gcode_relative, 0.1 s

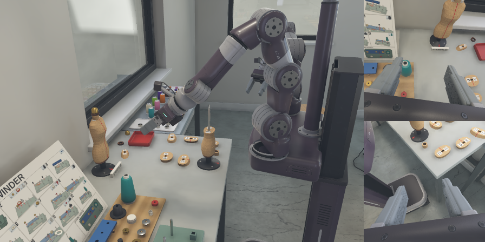R 233 -369 226, 21 73 -65, 96 -28 -1, 60. L 437 330 307, 77 1 -64, 1 -100 1, 72. Base. Camera -70 1173 756, 38 -83 -41, -91 -41 -3

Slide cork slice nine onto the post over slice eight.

T1 G91 G1 X0.0 Y-1.5 Z-0.5
T2 G91 G1 X0.0 Y-1.6 Z0.5 A0.2 B0.0 C0.0 S72.1
M100 (base) 1.3 -14.6 0.3
